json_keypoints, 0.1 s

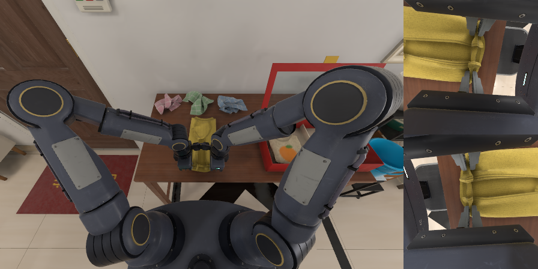R 324 -46 18, 0 12 -99, 100 -1 0, 6. L 328 53 17, 0 -12 -99, -100 1 0, 6. Base. Head 0 54. Camera 44 0 649, 58 0 -81, 0 -100 0
{"right": {"points": [324.0, -61.2, 137.1, 311.0, -46.1, 18.0, 336.7, -46.3, 18.0]}, "left": {"points": [327.4, 67.8, 136.2, 314.7, 53.3, 17.1, 340.7, 53.1, 17.2]}, "base": [0.0, 0.0, 0.000], "head": [0.001, 0.948]}

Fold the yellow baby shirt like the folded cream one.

{"right": {"points": [322.9, -61.0, 134.5, 311.8, -46.1, 15.4, 335.3, -46.2, 15.5]}, "left": {"points": [328.0, 68.1, 133.8, 316.7, 53.5, 14.6, 340.2, 53.4, 14.7]}, "base": [-0.1, 0.0, 0.000], "head": [0.003, 0.948]}
